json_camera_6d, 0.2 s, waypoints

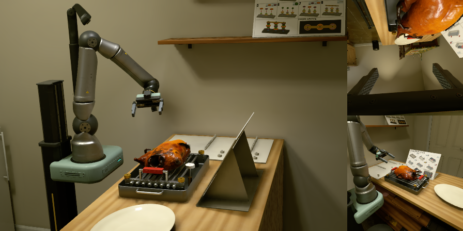R -119 -12 1932, -5 60 -80, 99 -8 -12, 110. Base. Camera 690, -4 -97 -23
{"arm": {"position": [-0.119, -0.012, 1.932], "rotation": [0.134, 0.797, 0.589, 0.990, -0.077, -0.122], "gripper": 0.110}, "base": [0.000, 0.000, 0.000]}

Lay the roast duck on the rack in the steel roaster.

{"arm": {"position": [-0.119, -0.014, 1.932], "rotation": [0.135, 0.801, 0.583, 0.989, -0.076, -0.124], "gripper": 0.110}, "base": [0.000, 0.000, 0.000]}
